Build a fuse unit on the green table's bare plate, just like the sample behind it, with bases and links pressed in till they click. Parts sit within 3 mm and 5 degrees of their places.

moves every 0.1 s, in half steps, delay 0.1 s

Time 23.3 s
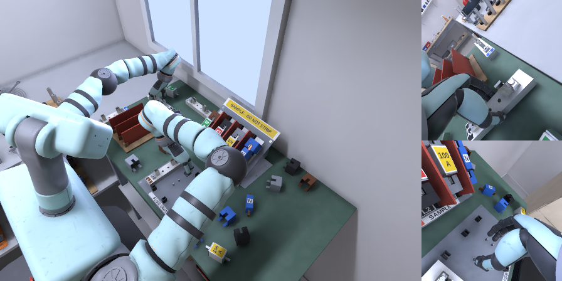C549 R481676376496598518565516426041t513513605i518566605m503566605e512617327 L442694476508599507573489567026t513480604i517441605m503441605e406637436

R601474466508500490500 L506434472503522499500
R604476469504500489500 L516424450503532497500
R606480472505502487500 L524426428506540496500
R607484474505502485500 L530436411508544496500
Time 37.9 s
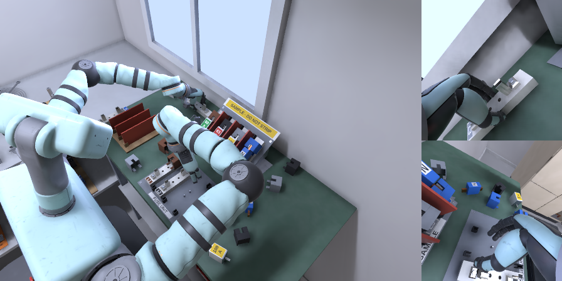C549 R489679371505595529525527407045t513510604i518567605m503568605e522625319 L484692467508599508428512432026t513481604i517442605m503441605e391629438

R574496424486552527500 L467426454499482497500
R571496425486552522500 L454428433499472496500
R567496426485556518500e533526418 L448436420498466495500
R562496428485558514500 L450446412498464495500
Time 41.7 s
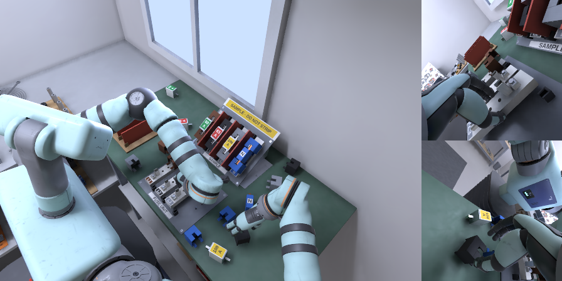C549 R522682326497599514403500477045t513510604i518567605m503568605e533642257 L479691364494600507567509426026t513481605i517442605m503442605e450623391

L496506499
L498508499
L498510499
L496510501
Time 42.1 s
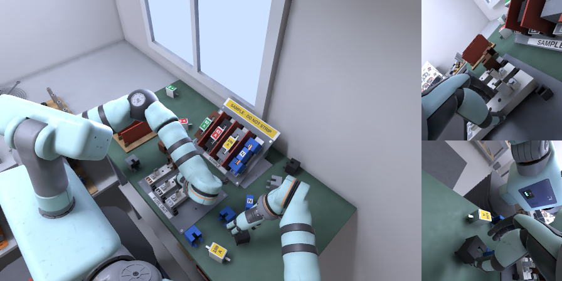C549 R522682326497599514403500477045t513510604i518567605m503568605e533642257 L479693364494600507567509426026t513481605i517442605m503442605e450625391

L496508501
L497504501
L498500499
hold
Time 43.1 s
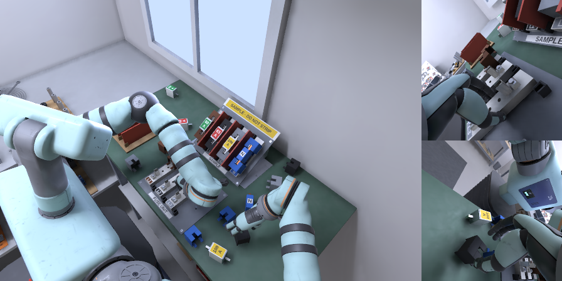C549 R521684326497599514403500477049t513508605i518570605m503571605e533643257 L479695364495600507567509426026t512481604i517442605m503442605e450626391

R496524501 L497520501
R497518501 L497520501
R499510502 L497520501
L497520501
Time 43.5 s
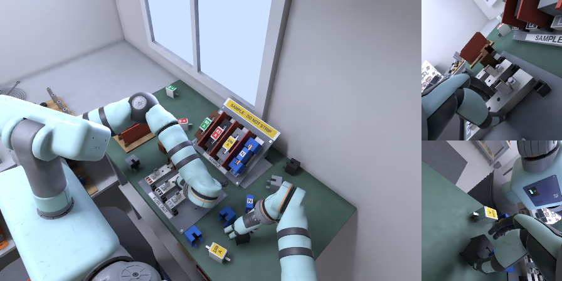C549 R521689326497599514403500477051t513507605i518571605m503572605e533645257 L479696364495600507567509426026t513481604i517442605m503442604e451627391

L497518501
L497510501
L497502501
R498496499 L497496501
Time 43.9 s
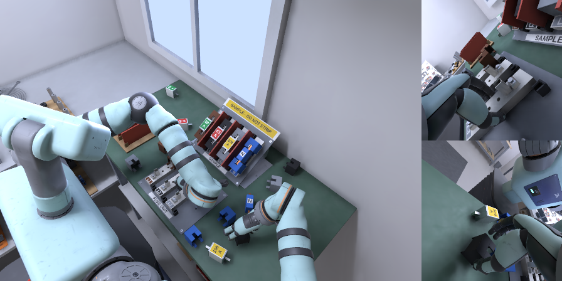C549 R521689326497599514403500477051t513507605i518571605m503572605e533645257 L479696364495600507567509426026t513481604i517442605m503442604e451626391

L496490501
L496490501
hold
hold
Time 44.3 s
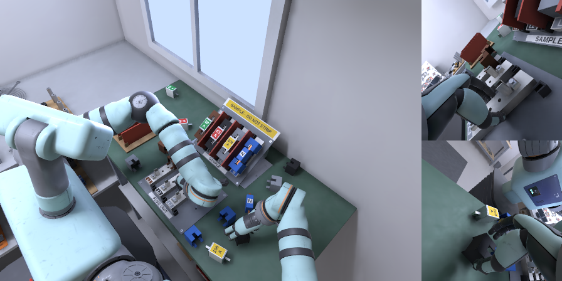C549 R521689326497599514403500477051t513507605i518571605m503572605e533645257 L479695364494600507567509426026t512481604i517442605m503442605e450626391

hold
Rt500503500i500497500m500497500 L498494499t502479494i500514496m500507498
R496500501t500505500i500495500m500495500 L499492497t501493499i500505499m500502500
Rt500505500 L499490497t500501500i500499500m500499500
R498502499t500505500i500495500m500495500 L499490497t500501500
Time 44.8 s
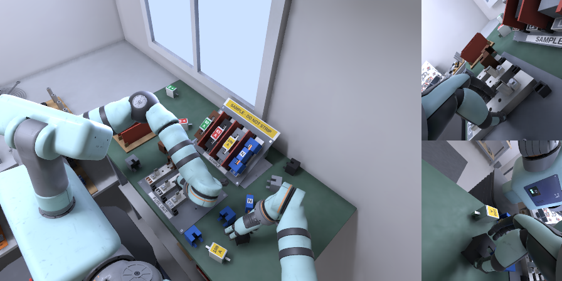C549 R521689326497599514403500477044t513511605i518567605m503568605e533645257 L479695364494600507567509426028t512482605i518441606m503441606e450626390

Rt500504500i500495500m500495500 L499486497t500502499i500499499m500499499
R498500499t500504500i500495500m500495500 L498484499t500502499i500499499m500498499
R498500499t500504500i500495500m500495500 L498474499t500506500i500496500m500495500
Rt500501500i500495500m500495500 L495462502i500494500m500494500
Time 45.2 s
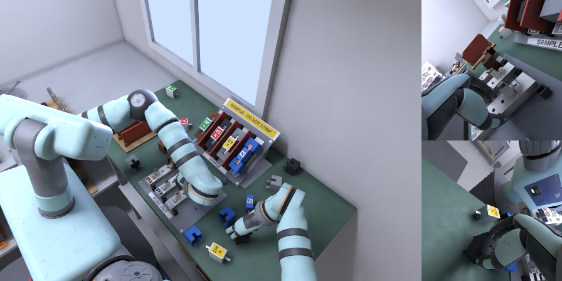C549 R521690326497599514403500477035t513514605i518562605m503562605e533645257 L479691363494600507567509426033t512485604i518439605m503438605e450623390

Rt500502500i500499500m500499500 L481452517m500496500
R496496501t501507499i499496499m500499499 L467446533497500501500t500501500
R496494501t501514498i499494499m500498499 L447450553496500501500e456468565
R497490501t501515497i499492498m500497499 L432458571496500501500
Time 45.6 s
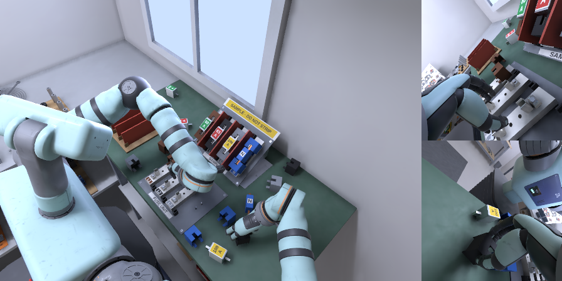C549 R521690326497599515403500477033t513515605i518561605m503562605e533645257 L472681370495600505567508426041t512488604i518434605m503434605e443614399

R497482501t501515497i500491498m500495499 L425468579493500502500
R495472502i500490498m500494499 L423474581491500501500
R488456509500492500500 L423478581491500501500
R483442519500480500500 L423480581491500501500e400488573
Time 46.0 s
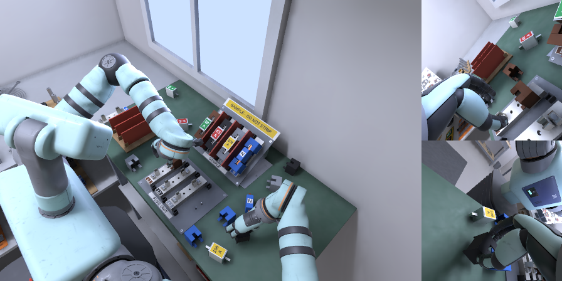C549 R520684327496599514403500474032t513516604i518561605m503561605e533643258 L456675387495600499567503426041t512488604i518434605m503434605e424609417

R470440536501460498500 L423484581489500500500
R458446553501442496500 L422488583489500500500
R451456561501436496500 L421490584489498500500
R450464563503436497500 L421490584491500501500
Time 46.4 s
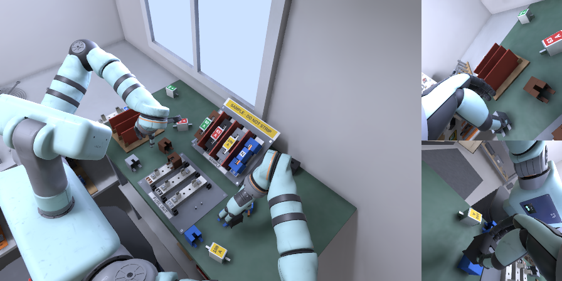C549 R513673337493599513420502440032t513516604i518561605m503561605e536637277 L440672405496599490567495426041t512488604i518434605m503434605e398607429

R450472563503436497500 L422492583493500502500
R449478560503436497500 L423494581494500500500
R449484560505436498500 L423496581496500501500
R451486561504436499500 L423498581499500504500
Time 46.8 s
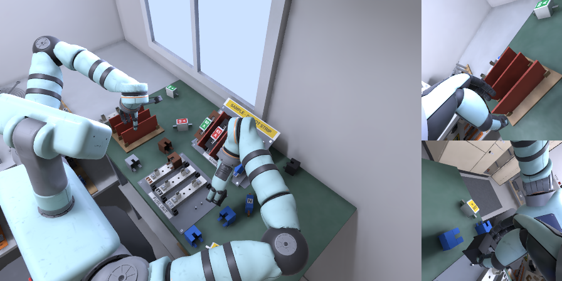C549 R502669351489599511458505409032t513516604i518561605m503561605e531628299 L423671423496599484567491426041t512488604i518434605m503434605e371608431

R451490561504436499500 L424500583501500504500
R453494562506436500500 L424504581502500505500
R453498560506436500500 L425510579506500506500
R454502558506436500500 L428514578508500507500
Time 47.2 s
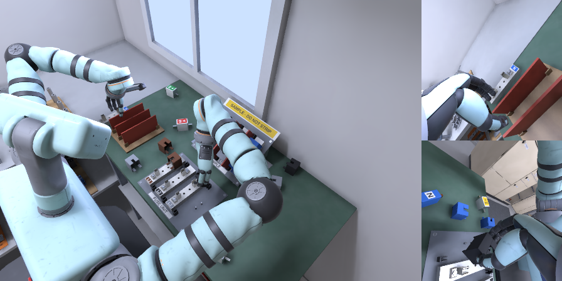C549 R491668365484599507507508401032t513516604i518561605m503561605e519617318 L406673441493599485567493426041t512488604i518434605m503434605e352613427

R454508558506436502500 L435522568508500507500
R457514557506436502500 L446530555509500505500
R462520548506442502500t500514497 L464534536
R470526538506450502500e465510539 L480530520
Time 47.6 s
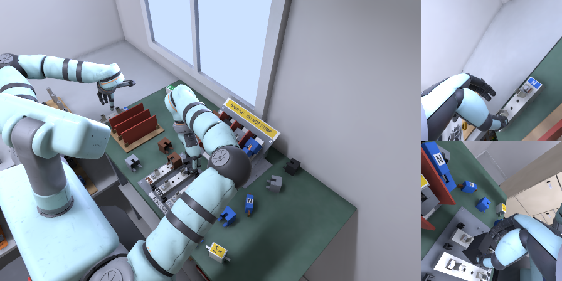C549 R481671378481598501551510415032t513516604i518561605m503561605e505613331 L395680453490599489567498426041t512488604i518434605m503434605e344619425

R481530525504464501500e480524527 L492516506
R489530513504478501500e491524518 L498504499
R494518504504490501500
hold
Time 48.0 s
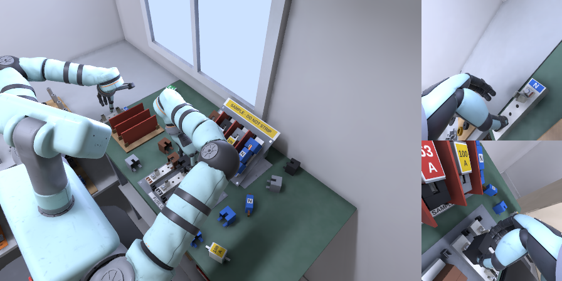C549 R478677382481598499567513427032t512516604i518561605m503561605e503617336 L394682455490599489567499426041t512488604i518434605m503434605e343620425

hold
hold
hold
hold
R502496494500500500500 L501494496
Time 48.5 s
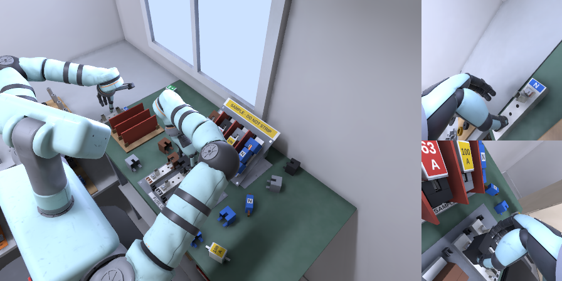C549 R478678382480598499566513426032t512516604i518561605m503561605e503617335 L394682455490599489567499426041t512488604i518434605m503434605e343620425

R503496492 L502494494
hold
R501498496
hold
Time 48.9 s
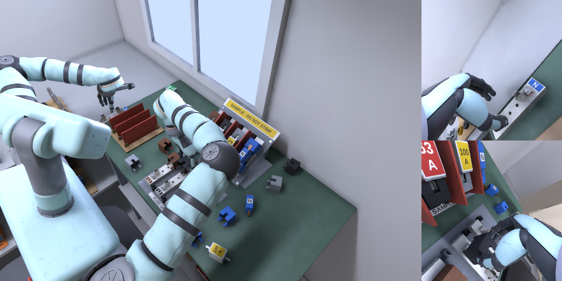C549 R478677381480598499567513426032t512516604i518561605m503561605e503617335 L394682454490599489567499426041t512488604i518434605m503434605e344620425

hold
R501498496 L499510497501500503500t500503500i500497500m501497500
R502500494 L499526496
R501504496 L501536496
R499506497 L501538498m500499500
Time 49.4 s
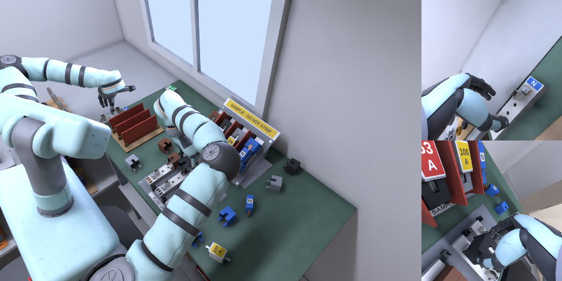C549 R479678381480598499567513426032t512516604i518561605m503561605e504617335 L394687454489599490567500426046t512490604i518431605m504431605e346620427

R499508497 L499534497
R499506497 L499526497
R499502497 L499516497
R496500499498500499500 L499508497
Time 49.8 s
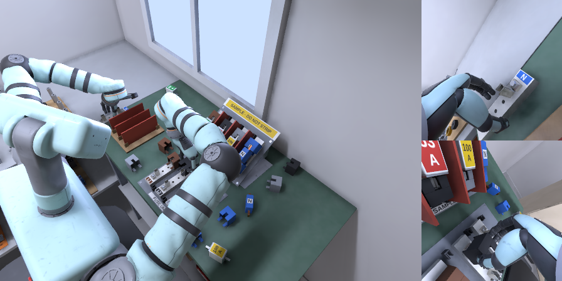C549 R479680381480598499567513426032t512516604i518561605m503561605e504618335 L394694455488599490567500426047t512491604i518431605m504431605e348620428

R496502501495500496500
R495502502491500490500
R492506499487500489500 L499496497
R491508497489500490500
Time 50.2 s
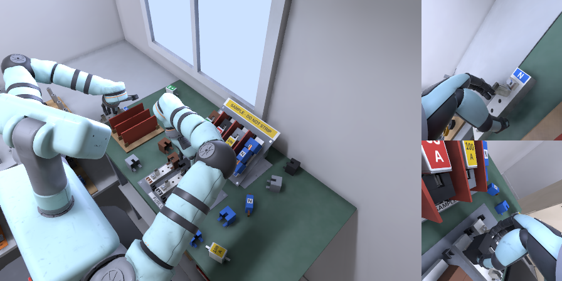C549 R478681382485599494567505426032t512516604i518561605m503561605e498618339 L394695454489599490567500426047t512491604i518431605m504431605e348620428

R495510496494500494500
R499510496
R501512496
R501512496
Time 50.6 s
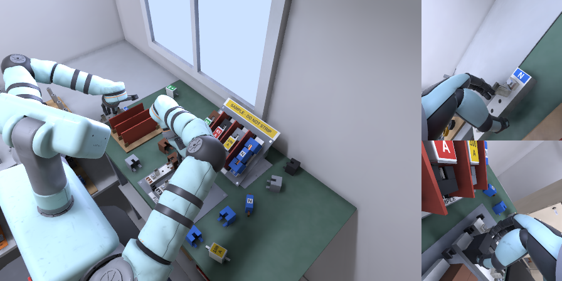C549 R477684382489599489567500426032t512516604i518561605m503561605e496619341 L394695455489599490567500426047t512491604i518431605m504431605e348620428

R501510498
R499508497
R499504496
R501500496
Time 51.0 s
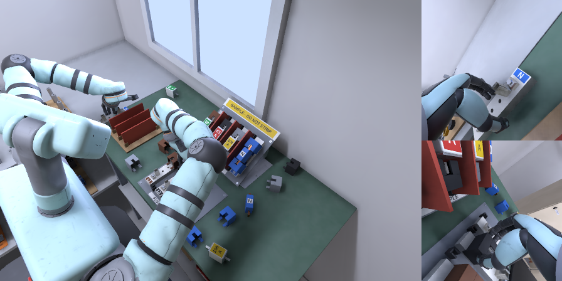C549 R477687382489599489567500426032t512516604i518561605m503561605e496621341 L394695455489599490567500426047t512491604i518431605m504431605e348620428

hold
hold
R498498499t500511498i500493499m500496499 L501498498t500496500i500503500m500502500
R498496499t500504500i500498500m500499500 Lt500494500i500505500m500505500
R498494499t500499500i500501500m500501500 L499498497i500505500
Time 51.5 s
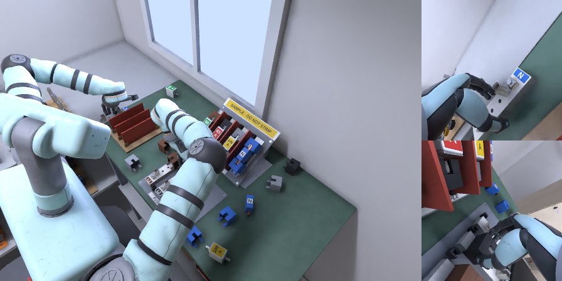C549 R477687382489599489567500426033t512516604i518561605m503561605e496621341 L394696455489599490567500426044t512489604i518432605m504432605e348620428

Rt500498500i500501500m500501500 L499500497t500496500i500505500m500505500
R499494497t500498500i500501500m500502500 L499500497t500496500i500504500m500505500
R499490497t500498500i500502500m500502500 L499500496i500504500
R499482497t500495500i500506500m500505500 Lt500497500i500504500m500504500
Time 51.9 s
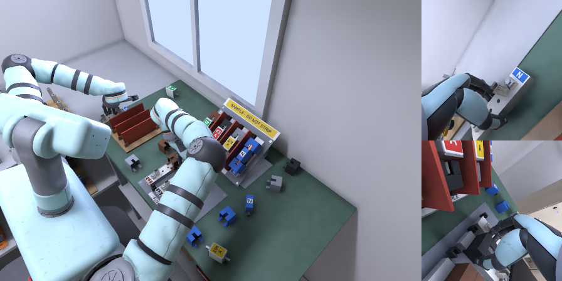C549 R477686382489599489567500426037t512513605i518563606m503563606e496620341 L394696455489599490567500426033t512484604i518438605m504438605e349620429

R500474494500504500500t500497500i500505500 L499498497t500496500i500504500m500505500
R505476480499520502500 L499496497t500501500i500504500
R509480463499538504500 L499494497t501495500i500502500m500501500
R514482443500552506500 L501492496t501484496i500508498m500503498
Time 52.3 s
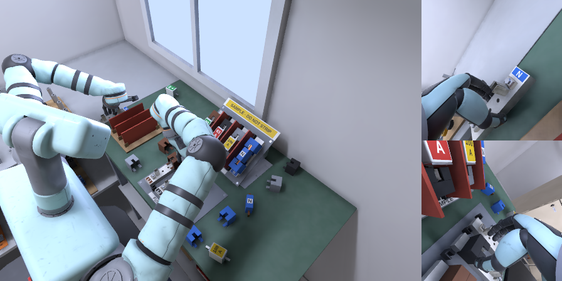C549 R477682380487599490559500419045t512510605i518568606m503568606e500618338 L394696454489599490567500426029t512484604i518441605m504441605e348620429

R518484426500558506500e588538442 L501488496t502474492i500513496m500506497
R519486416499560508500e592550431 L501480496t502474491i499515495m500508497
R518486413497560509500e586554420 L501472496500502500500t502474491i499518494m500510497
R514486412497558508500e574558416 L501454496500510500500
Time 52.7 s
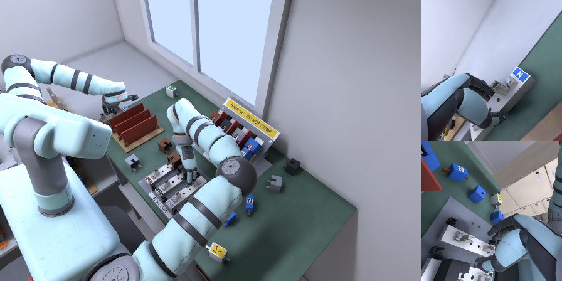C549 R481679365479598499519503402045t512510605i518568606m503568606e519628323 L394694454489599490567500426026t513480604i517441605m504441605e347620428

R513490411495556507500e566568409 L506436496499522497500
R512492413495556507500 L520424490494536494500
R511494415495558507500 L538418484488546492500
R509498414498558506500 L551426476487554489500
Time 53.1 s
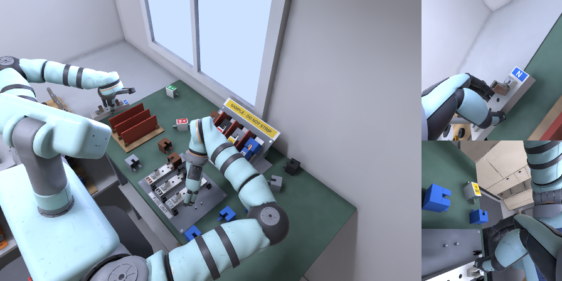C549 R484676346475597507476501403045t512510605i518568606m503568606e532643301 L398681453490599488550495414026t513480604i517441605m503441605e341620424

R507502415499558504500 L560438468486558485500
R503508425501554504500 L564452463489558483500
R503516437501548504500 L569460456489560483500
R500522458501538503500 L571470449490560486500
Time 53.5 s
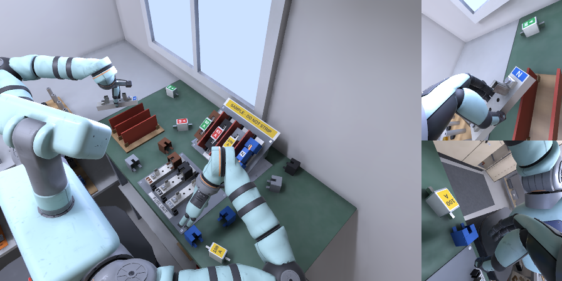C549 R486678330478596518438500421045t512510605i518568606m503568606e535654276 L411669446494598483508483402026t513480604i517441605m503441605e341619423

R500522477502526501500 L573476445494560487500
R500512489500514500500 L574482441496558486500
R499502496 L576486436498558487500
R499498497 L574490429501560490500
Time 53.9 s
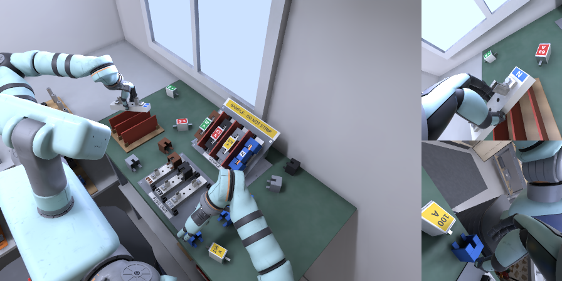C549 R486682326481596522426500433045t512510605i518568606m503568606e535657269 L428664434495598482462481409026t513480604i517441605m503441605e347615425

L573492426503558492500
L572496424502556494500e560466511
L571500421504556495500
L570502417506556494500
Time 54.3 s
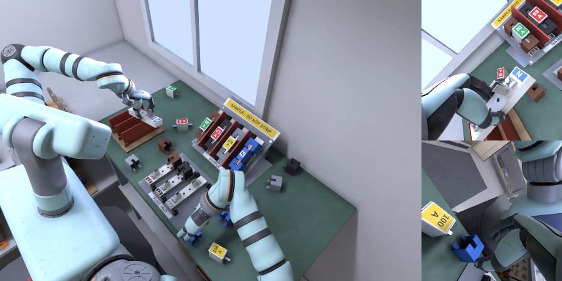C549 R486682326481596522426500433045t512510605i518568606m503568606e535657269 L444664419492599487426486434026t513480604i517441605m503441605e359608428

L567506413504556495500
L565508413504556495500
L563510412506556496500
L561514411506554496500e593484495
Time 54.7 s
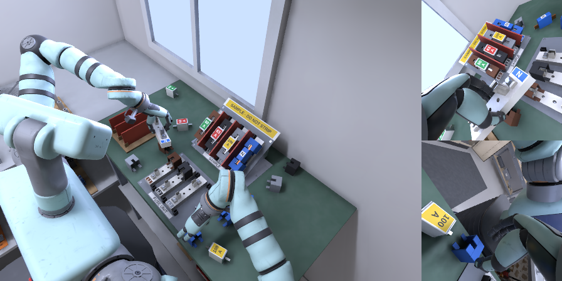C549 R486682326481596522426500433045t512510605i518568606m503568606e535657269 L459665401491600497405491470026t513480604i517441605m503441605e378604429

L560516409506554496500
L556518407506554494500
L554522407505554493500
L552526408503552492500
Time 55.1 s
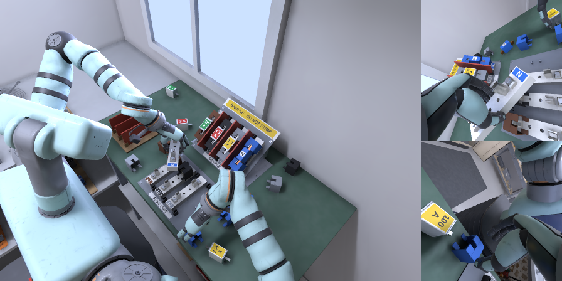C549 R486682326480596522426500433045t512510605i518568606m503568606e535657269 L472670382495600506401494510026t513480604i517441605m503441605e399603426

L549530409503552491500
L544538412506554489500
L541544415503554491500
L532548427503548492500e573536475
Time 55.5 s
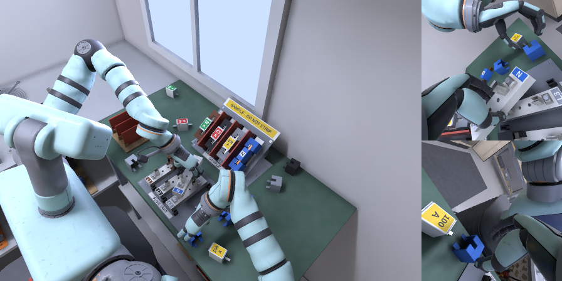C549 R486682326480596522426500433045t512510605i518568606m503568606e535657269 L484677363504599511413498549026t513480604i517442605m503441605e418608421

L523550442503542492500e558538480
L513546464500534494500e540538489
L504540482499524497500
L498524493498512499500
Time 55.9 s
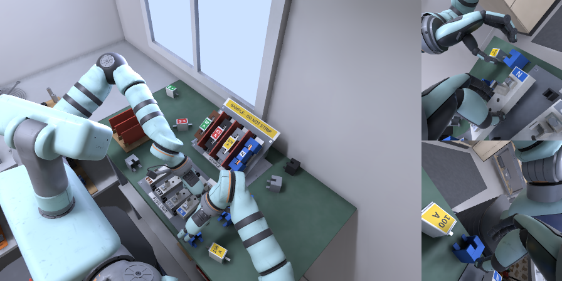C549 R486682325480596522426500433045t512510605i518568606m503568606e535657269 L489688352511599510430500572026t513480604i517442605m503441605e427615418

hold
hold
hold
hold
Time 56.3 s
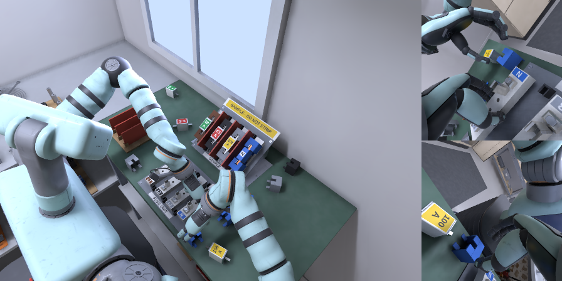C549 R486682325480596522426500433045t512510605i518568606m503568606e535657269 L489690352512599509433501574026t513480604i517442605m503441605e428616418

Lt501475491
R495498502 L495498502
R494498504
hold
hold
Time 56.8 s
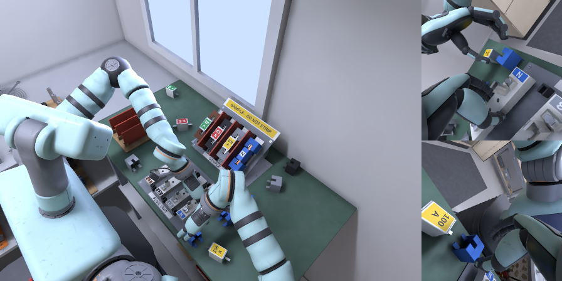C549 R486682326480596522426500433045t512510605i518568606m503568606e535657270 L489690352512599509433501574026t512480604i517442605m503441605e427616418

hold
L496502499499498502500
L496506501
L496508501
L496508499
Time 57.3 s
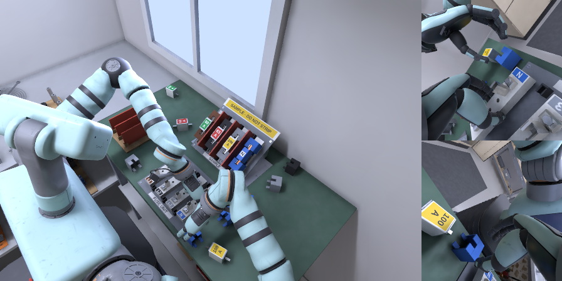C549 R486682326480596522426500433045t512510605i518568606m503568606e535657270 L489692352511599509432501573026t512480604i517442605m503441605e428617418

L496510499
L498510499
L498508499
L496506501e504498495
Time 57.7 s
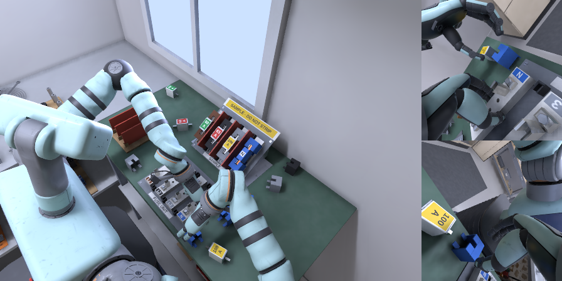C549 R486682326480596522426500433045t512510605i518568606m503568606e535657270 L489695352511599509432501574026t512480604i517442605m503441605e429619418

L496502501
hold
hold
hold
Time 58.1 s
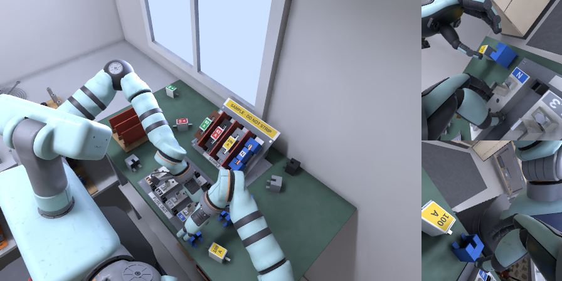C549 R486682326480596522426500433045t512510605i518568606m503568606e535657270 L489695352511599509432501574026t511480604i517442605m503441605e429618418

R496508499t501497500i500504500m501504500 L498506499500498500500
R495520496500498500500 L498512499500496500500
R497524497 L496516501t504474492
R498524499 L497520501
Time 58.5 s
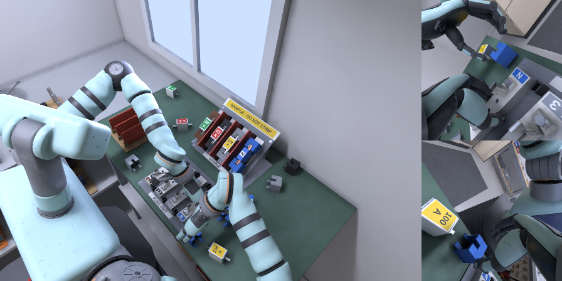C549 R485686325480596521426500432051t513508605i518572606m504572606e534659269 L489696352511599509431501572026t510481604i517443605m503441605e429619418

R500518500t500499500 L497520501
R500510500 L497520503
hold
hold
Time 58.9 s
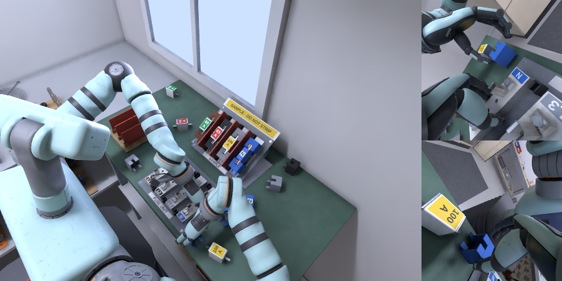C549 R485689325480596521426500432052t513507605i518572606m504572606e534660268 L489696352512599509431501572026t510481604i517443604m503442604e430620418

L497510501
L497502501
L497496501
L497490501
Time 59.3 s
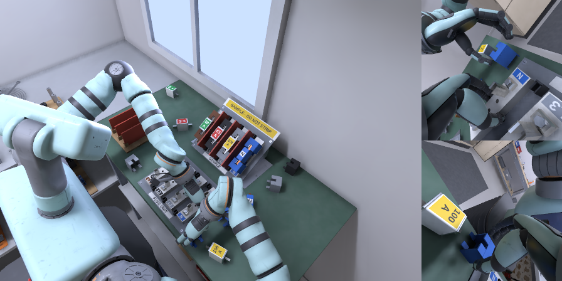C549 R486689326480596521426500432052t513507605i518572606m504572606e534660268 L489696352511599509431501572026t511481604i517443605m503441605e429619418

hold
L496492501500500500500
hold
hold
